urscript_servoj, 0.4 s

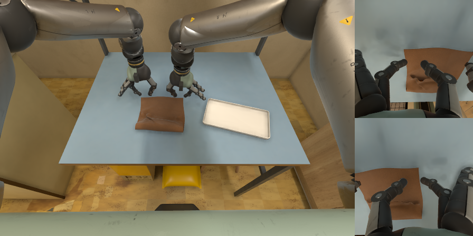R joints 110 2 -129 78 -54 20 -99, 623 -19 49, 12 1 -99, -5 -100 -2, 28, tips 0 -24 145, 23 99 132, 0 22 147, -23 102 129. L joints 106 13 -128 69 -63 31 -126, 634 143 50, -6 -4 -100, -5 -100 4, 29, tips 0 24 145, 23 -102 129, 0 -22 147, -23 -102 129. Torso joints 681. Base. Camera 129 0 576, 57 -1 -82, -1 -100 0
servoj([1.9168, 0.0368, -2.2441, 1.3545, -0.9404, 0.3498, -1.7302]) # right
rq_move(198) # right
set_thumb([0.000, -0.024, 0.145]) # right
set_index([0.023, 0.099, 0.132]) # right
set_middle([0.000, 0.022, 0.147]) # right
set_ring([-0.023, 0.102, 0.129]) # right
servoj([1.8587, 0.2322, -2.2377, 1.2026, -1.1026, 0.5382, -2.2029]) # left
rq_move(197) # left
set_thumb([0.000, 0.024, 0.145]) # left
set_index([0.023, -0.102, 0.129]) # left
set_middle([0.000, -0.022, 0.147]) # left
set_ring([-0.023, -0.102, 0.129]) # left
set_torso([0.681])
set_base([0.000, 0.000, 0.0000])

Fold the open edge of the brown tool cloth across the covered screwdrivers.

servoj([1.9136, 0.0371, -2.2461, 1.3495, -0.9346, 0.3443, -1.7337]) # right
rq_move(197) # right
set_thumb([0.000, -0.024, 0.144]) # right
set_index([0.023, 0.103, 0.128]) # right
set_middle([0.000, 0.023, 0.147]) # right
set_ring([-0.023, 0.102, 0.130]) # right
servoj([1.8561, 0.2328, -2.2365, 1.2016, -1.0953, 0.5280, -2.2001]) # left
set_index([0.023, -0.103, 0.129]) # left
set_middle([0.000, -0.023, 0.147]) # left
set_ring([-0.023, -0.102, 0.130]) # left
